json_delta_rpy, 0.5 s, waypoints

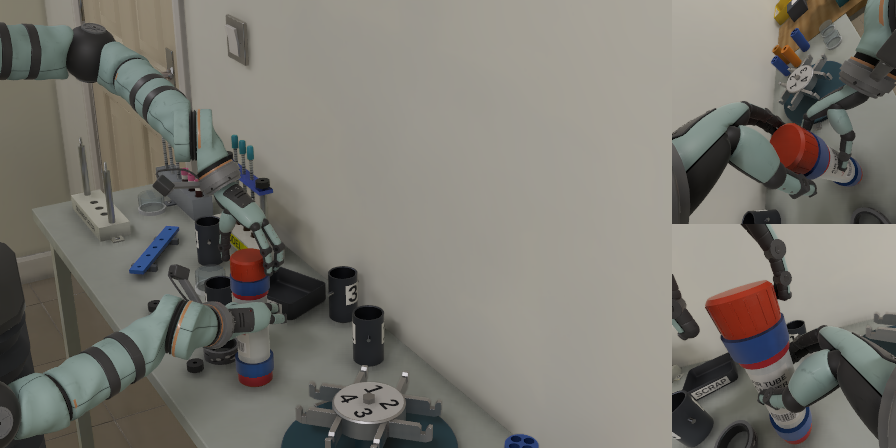R 478 -39 936, 23 83 -50, 96 -27 0, 41, tips 14 12 104, 18 66 105, 5 66 105. L 479 -29 1022, 0 1 -100, -61 79 1, 70, tips 12 2 104, 18 -80 105, 3 -81 105. Base. Camera 131 -1403 1712, 31 86 -41, 94 -34 -2

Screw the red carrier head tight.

{"right": {"position": {"x": 0.0, "y": 0.0, "z": -2.4}, "rotation": {"roll": -0.1, "pitch": 0.2, "yaw": 0.0}, "grip": 0.33, "thumb": {"thumb_x": 2.2, "thumb_y": 43.1, "thumb_z": -17.1}, "index": {"index_x": -1.4, "index_y": -28.4, "index_z": -9.0}, "middle": {"middle_x": -0.9, "middle_y": -14.4, "middle_z": -3.6}}, "left": {"position": {"x": 1.3, "y": -2.2, "z": 1.0}, "rotation": {"roll": -0.9, "pitch": -0.1, "yaw": 59.2}, "grip": 0.70, "thumb": {"thumb_x": 0.2, "thumb_y": -7.1, "thumb_z": 0.1}, "index": {"index_x": 0.0, "index_y": 8.7, "index_z": 0.0}, "middle": {"middle_x": 0.0, "middle_y": 7.3, "middle_z": 0.0}}, "base": {"forward": 0.2, "left": -0.1, "turn_left": 0.0}}
